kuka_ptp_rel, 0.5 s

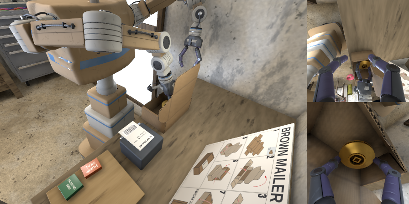R joints 105 -3 -110 82 -60 2 51, 451 3 894, 24 18 -95, -59 81 0, 82, tips 0 -52 146, 0 47 147. L joints 128 33 -118 101 -60 29 -29, 432 200 1015, 9 -26 -96, 97 -18 14, 52, tips 0 35 146, 0 -34 147. Torso joints 471. Base. Camera 622 -508 1357, -36 67 -65, 85 52 7

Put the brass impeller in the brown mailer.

R: PTP_REL {A1 -3.98, A2 -0.76, A3 -2.00, A4 -1.83, A5 2.25, A6 -2.84, A7 -1.38}
R: GRIP(67.3)
L: PTP_REL {A1 0.00, A2 0.05, A3 -0.01, A4 0.02, A5 0.00, A6 0.00, A7 -0.03}
L: GRIP(51.7)
